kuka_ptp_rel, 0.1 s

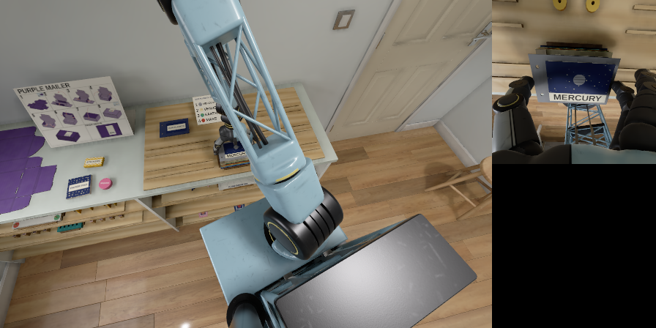R joints -16 39 -21 133 52 16 54, 518 -20 99, 0 0 -100, -26 -97 0, 148, tips 0 -87 176, 30 111 167, 0 84 178, -30 110 168. Torso joints 646. Camera -1 175 939, 44 -21 -87, -44 -90 0

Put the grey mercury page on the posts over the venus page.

PTP_REL {A1 0.47, A2 0.35, A3 0.55, A4 -0.13, A5 0.33, A6 -0.39, A7 -0.33}
GRIP(133.1)
